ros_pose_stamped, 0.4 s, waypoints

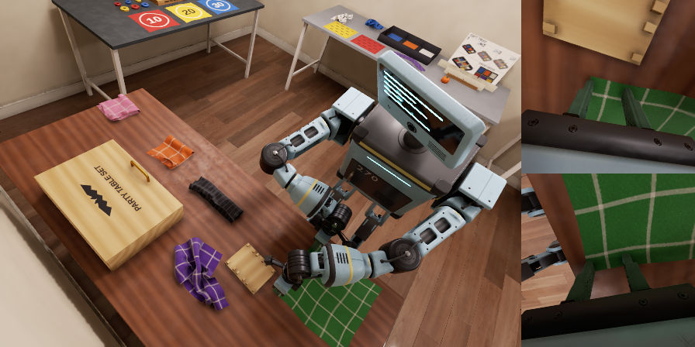R 361 -31 16, 0 -1 -100, 100 3 0, 44. L 602 -30 15, 0 0 -100, -100 -3 0, 44. Base. Camera 1012 -21 1005, -57 -31 -76, -65 74 19
right_pose: {position: {x: 0.3605, y: -0.0307, z: 0.0155}, orientation: {x: 0.698, y: 0.716, z: -0.006, w: 0.003}}
right_gripper: {position: 0.0436}
left_pose: {position: {x: 0.6023, y: -0.0305, z: 0.0151}, orientation: {x: 0.718, y: -0.696, z: 0.000, w: 0.000}}
left_gripper: {position: 0.0443}
base: {forward: 0.0000, left: 0.0000, turn_left: 0.000}

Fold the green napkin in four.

right_pose: {position: {x: 0.3603, y: -0.0316, z: 0.0132}, orientation: {x: 0.698, y: 0.716, z: -0.005, w: 0.003}}
left_pose: {position: {x: 0.6023, y: -0.0305, z: 0.0134}, orientation: {x: 0.718, y: -0.696, z: 0.000, w: 0.000}}
base: {forward: 0.0000, left: 0.0001, turn_left: 0.000}
